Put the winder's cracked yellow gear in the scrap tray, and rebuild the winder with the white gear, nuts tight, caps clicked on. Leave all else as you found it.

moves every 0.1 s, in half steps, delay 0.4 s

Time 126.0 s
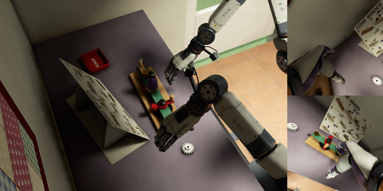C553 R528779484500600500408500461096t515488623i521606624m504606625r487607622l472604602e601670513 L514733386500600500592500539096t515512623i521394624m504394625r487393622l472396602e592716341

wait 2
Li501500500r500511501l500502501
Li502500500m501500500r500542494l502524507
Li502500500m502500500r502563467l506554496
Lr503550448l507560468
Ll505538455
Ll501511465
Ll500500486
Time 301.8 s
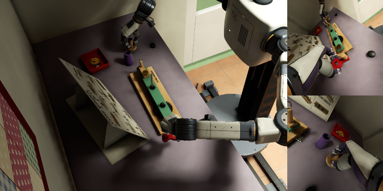C553 R468804563500600500408500461013t515532624i524556625m505564625r490543556l478542551e528733644 L516787426500600499541499409036t515480624i524429625m505428625r490457556l478458551e602735392

Re500498500 L474500606e443482526
L475514597e446488527
L484532570
L491540540
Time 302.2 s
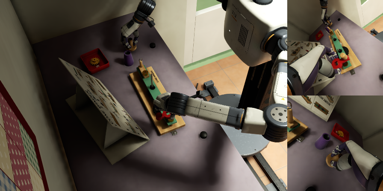C553 R468803563500600500408500461013t515532624i524556625m505564625r490543556l478542551e528732644 L509783451500600500542499409036t515480624i524429625m505428625r490457556l478458551e593732396

L496542514502498501500
Rt502524491m500485493 L499534502
L499530498
L502526499t502469491
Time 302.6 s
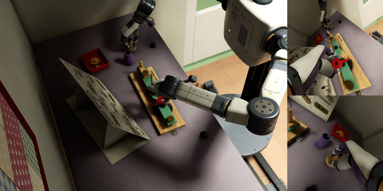C553 R468804563500600500408500461013t515532624i524556625m505564625r490543556l478542551e528733644 L506789464501600499542499409036t515480624i524429625m505428625r490457556l478458551e583732400

L500516500
hold
hold
hold
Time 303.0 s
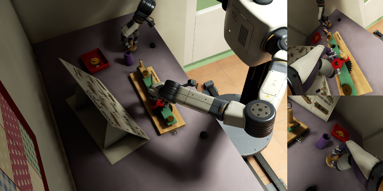C553 R468804563500600500408500461013t515532624i524556625m506563625r490543556l478542551e528733644 L506796464500600500543500409036t515480624i524429625m505428625r490457556l478458551e583736400

hold
hold
L499498498
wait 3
L499504498
L499508498
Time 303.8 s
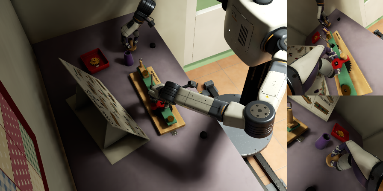C553 R468804563500600500408500461013t515532624i524556625m506563625r490543556l478542551e528733644 L506796464500600500543500409036t515480624i524429625m505428625r490457556l478458551e583736400

L499510498
L498510499
hold
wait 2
R502468491 Lt500484497i499508499m500508498
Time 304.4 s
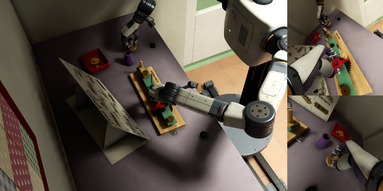C553 R468804563500600500408500461013t515532624i524556625m506563625r490543556l478542551e528733644 L506798464500600501543500410036t515480624i524429625m505428625r490457556l478458551e583737400

R506436479 Lt500499500i500501500m500501500
R514416456 Lt500502500i500498500m500498500
R523418437 L500498500t500504500i500496500m500496500
R526424421 L500484500t499509500i500490500m500490500r500501502l500501501
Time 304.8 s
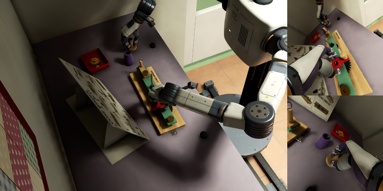C553 R468799562500600500408500461013t515532624i524556625m506563625r490543556l478542551e528733644 L506798464500600500543500409037t516480625i524429626m505428625r490457556l478458551e583737400

R530432413500502500500e452448444 L502466499i499490500r500503503l501503503
R533438409 L505448496t500504500i499494500m501495500r500502506l500501504
R536444405 L512440492r500501504l500501503e515468493
R537450401 L529450479t500499500l501500505
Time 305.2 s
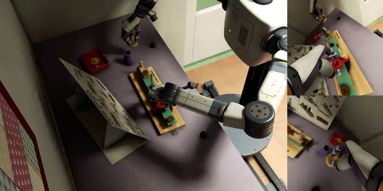C553 R473783548500600500408500461013t515532624i524556625m506563625r490543556l478542551e523727639 L506796464500600500543500409052t515487625i524421626m505420626r490458557l478459551e583737400

R536456399e457446406 L547468463500502500500t500499500r500500502
R536460397e463446398 L566490449r500500502l501500504
R537464395t501524491i497490497m500484492e468452395 L576504441500502500500r500500502l500500502
R539472394e473460391 L581518438r500500502
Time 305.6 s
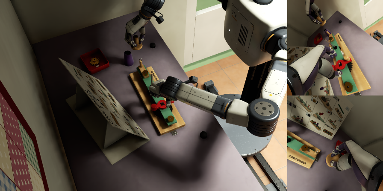C553 R480773531500600500408500462013t515532624i524556625m506563625r490543556l478542551e512716623 L509786462500600500543500409057t515489625i523418626m506418625r490460562l478461556e587731398

R537480395500502500500e479468389 L578528439499502498500r500500502
R538492397e485476388 L576536441499502498500r500500502
R534506406e489488397 L573542444
R524526434e491502423 L571548445500502500500
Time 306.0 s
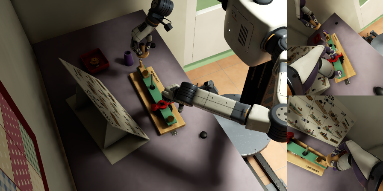C553 R488765509500600500408500462013t515532624i524556625m506563625r490543556l478542551e506706602 L524786450499600500541500409056t515489625i523418626m506418625r490460564l479461559e604732392

R512540465e491514457 L566554449
R505542488e492518480 L551554462499502498500
R499536498 L532548476499502498500
R498532501 L515530489
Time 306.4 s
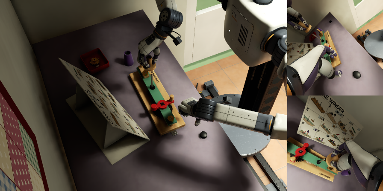C553 R495766490500600500407500462013t514532624i523556625m507563625r490543556l478542551e503703581 L540795438499600500540500408056t515489625i523418626m506418625r490460566l479461560e623736389

R500528500t503525491i498491496
R500516500
R501506502
hold
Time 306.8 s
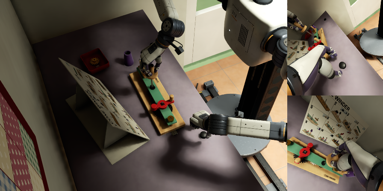C553 R495774488500600500407500462013t514532624i523556625m507563625r490543556l478542551e501706578 L547804432500600500539500408056t515489625i523418626m506418625r490460566l479461560e631739389

hold
R500520500
R500542500
R500554500e492524488
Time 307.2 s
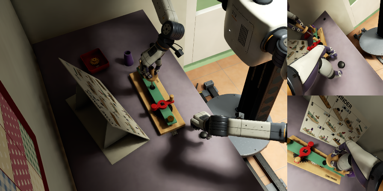C553 R495777488500600500407500462013t514531624i523556625m507563625r490543556l478542551e501708577 L548804432500600500539500408056t515489625i523418626m506418625r490460566l479461560e631739389

R500554500e493524490
R500548500e493522492
R500542500t504525491
R500528500
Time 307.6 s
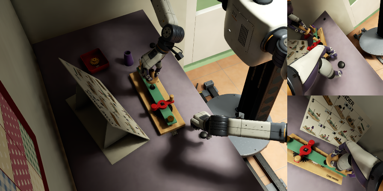C553 R495785488500600500407500462013t514531624i523556625m507563625r490543556l478542551e500711576 L547804432500600500539500408056t515489625i523418626m506418625r490460566l479461560e631739389

R500522500
R500516500
R500514500
R500510500
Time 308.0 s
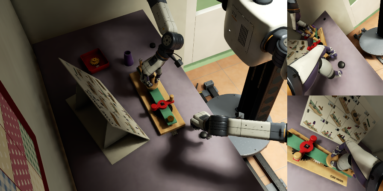C553 R495793488500600500407500462013t515531624i523556625m507563625r490543556l478542551e498716574 L547804432500600500539500408056t515489625i523418626m506418625r490460566l479461560e631739389

hold
hold
Rt503519494i499494498m499488495
Rt501507498i499498499m500496498
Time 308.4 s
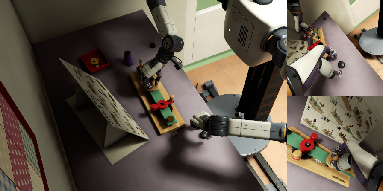C553 R495795488500600500407500462013t515531624i523556625m507563625r490543556l478542551e498718574 L547804432500600500539500408056t515489625i523418626m506418625r490460566l479461560e631739389

Rt500499500i500501500m500501500
Rt500497500i500503500m500503500
Rt500495500i500505500m500504500
Rt500484500i501522500m500517500r500498504l501498503
Rt500474499i502533499m500521500r500499503l500499503
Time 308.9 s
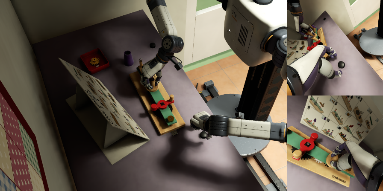C553 R495795488500600500407500462015t515531624i524557625m506564625r490543556l478542551e498718574 L548804432500600500539500408056t515489625i523418626m506418625r490460566l479461560e631739389

Rt500474498i500531497m500516500r500498507l500499504
Rt500489499i498513499m500505500r500499504l500499502
Rt500501500i499498501r500500504l500500502
Rt500506501i500493502r500500502l501498503
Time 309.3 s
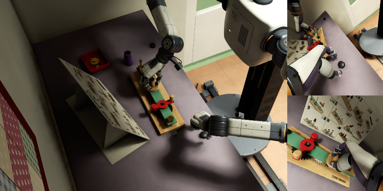C553 R495795488500600500407500462038t515520625i524571626m507576625r490542558l478541553e498718574 L547804432500600500539500408056t515489625i523418626m506418625r490460566l479461560e631739389

Rr500500502
Ri500497500r500500502l501499503
Rr500500502
R500496500r500499501
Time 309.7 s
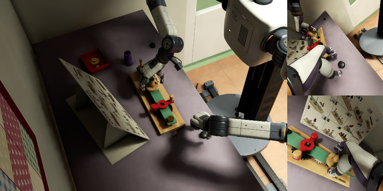C553 R495795488500600500407500462067t515505624i524589625m507585625r490541563l478540556e498718574 L547804432500600500539500408056t515489625i523418626m506418625r490460566l479461560e631739389

R500480500
R500458500
R500438500e510462512
R501426502e513454517
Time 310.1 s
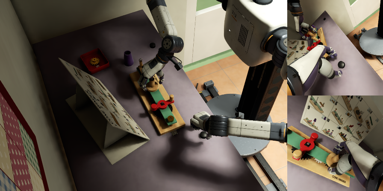C553 R495795488500600500407500462062t515508624i524585625m507585625r490541566l479539559e498717574 L547804432500600500539500408056t515489625i523418626m506418625r490460566l479461560e631739389

R494434514
R482452531
R465470557
R455484579e510500589
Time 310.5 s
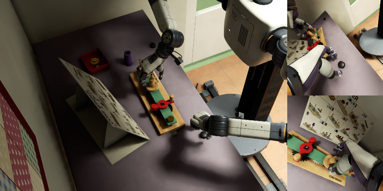C553 R495783488500600500407500462062t515508624i524585625m507585625r490540566l479539559e500711576 L547804432500600500539500408056t515489625i523418626m506418625r490460566l479461560e631739389

R450498590e514508600 L500500500
R448504591500498500500e518518599
R448512591e521526596
R448518589e525528589
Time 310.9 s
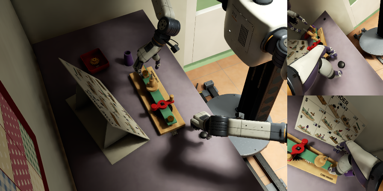C553 R488776502500600500407500462062t515508624i524585625m507585625r490540566l479539559e502708590 L547804432500600500539500408056t515489625i523418626m506418625r490460566l479461560e631739389

R450524588e528530584
R450528588e530534579
R451536586e532532570
R454540581500498500500
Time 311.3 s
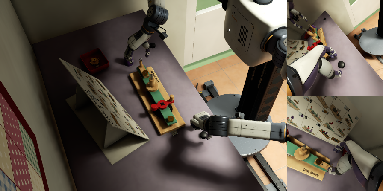C553 R478778518500600500408500461062t515508624i524585625m507585625r490540566l479539559e506713610 L548804432500600500539500408056t515489625i523418626m506418625r490460566l479461560e631739389

R463544565
R476542545
R488528522
R495510506
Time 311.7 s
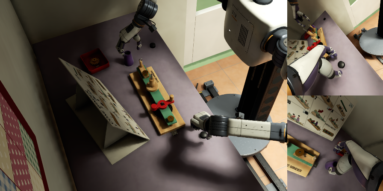C553 R468785536500600500408500461062t515508624i524585625m507585625r490540566l479539559e512720625 L548804432500600500539500408056t515489625i523418626m506418625r490460566l479461560e631739389

hold
hold
R502512499t500506500i500494500m500495500 L502512499t500496500i500504500m500505500
R504526499 L504524499
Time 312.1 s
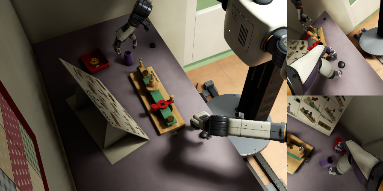C553 R464791542500600500408500461062t515508624i524585625m507585625r490540566l479539559e514724629 L548804432500600500539500408056t515489625i523418626m506418625r490460566l479461560e631739389

R504534499i500495500m500495500 L504530499t500495500i500505500m500505500
R502532499t500504500i500495500m500495500 L504528499t500496500i500505500m500505500
R502528499t500504500i500495500m500495500 L502522499t500496500i500506500m500505500
R501520502t500504500i500495500m500495500 L500514500t500496500i500506500m500505500
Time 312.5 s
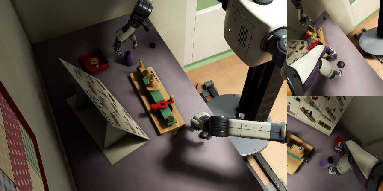C553 R465795542500600500408500461053t515513624i524580625m507581625r490540566l479539559e514725629 L548807432500600500539500408049t515486625i523421626m506422626r490460566l479461560e631740389

R501510502t500504500i500495500m500495500 L500508500t500496500i500506500m500505500
Rt500504500i500496500m500495500 Lt500495500i500506500m500505500
Rt500504500i500496500m500495500 Lt499495500i500507500m500505500
Rt500504500i500496500m500495500 Lt499495500i500507500m500505500
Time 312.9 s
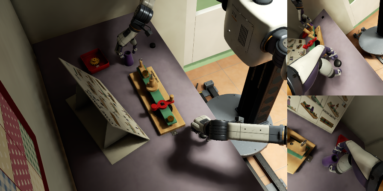C553 R465800542500600500408500461042t515517624i524574625m506575625r490540566l479539559e513727628 L548811432500600500539500408038t516481625i523428626m506428626r490460566l479461560e630741389

Rt500504500i500496500m500495500 Lt500494500i500507500m500506500
Rt500499500i500495500m499500500 Lt500499500i500502500m500506500
Rt500507499i499498500m500497499 Lt501495499i500504499m500502499
Rt501515497i499495499m500494498r500500497l500500498 Lt501486496i499507497m500504497r500500498l500500498
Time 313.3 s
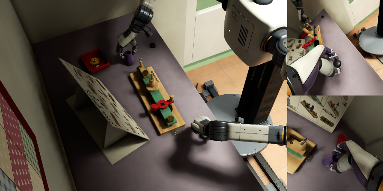C553 R465800542500600500408500461034t515520624i524570625m506570625r490540566l479539559e513727628 L548812432500600500539500408027t515476625i523435626m506434626r490460566l479461560e630741389

Rt502522495i499493498m500491497l501500497 Lt502479494i499510496m500506496r500500497
Ri499491497r500500497 Lt501483495i499508497m500506497r500500497l501500497
R500496500t501521495i499489497m499489496r500500497l501501497 L500496500t502484496i499509498r500500497
R500490500r500500497 L500490500m499507498r500500497l501499498
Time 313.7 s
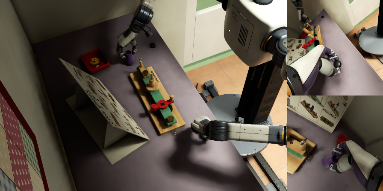C553 R465800542500600500408500461032t515521624i524568626m506568625r490540565l479539559e513727628 L548812432500600500539500408024t515475625i524437626m506436625r490460566l479461559e630741389

R499484498r500500497l500500498 L500484500i498510497r500500497l500500498
R500480500r500500497l500500498 L501480502t502483496r500500497l500500498
R500482500e502486499 L501482502m500508497l500500498
R500484500 L500484500r500499497l500499498
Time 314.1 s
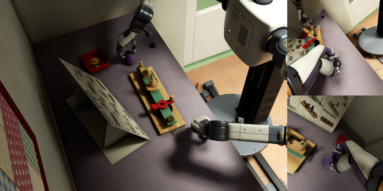C553 R465799542500600500408500461031t515522624i524568625m506568625r490540561l479540555e513727628 L548811432500600500539500408023t515474624i525437626m506436625r490460562l479460556e631741389

Rt502521495r500501498l500501498 Lt503482495l500499498
Lt503481495i498510497l500499498
Lr499499499
Rr499501499l500501499 Lm500508497l500499499
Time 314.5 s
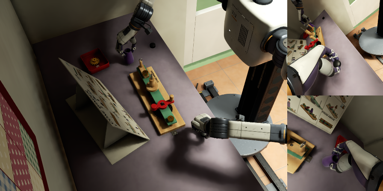C553 R465795542500600500408500461031t515522624i524568625m506568625r490540558l479540553e514725629 L548807432500600500539500408023t514474624i524438626m506436625r490460559l479460553e631740389

R500494500t502524493i498489497m500488496 L498496501t503477493i498512496m500510496r500499499
R503466495t502526492i498488496m500487495r500502499 L490474501t503475492i498513496m500511496r500498499
R507434488i498487496 L475448501t503474491i498514495m499511495
R515412473 L452430502t503474491
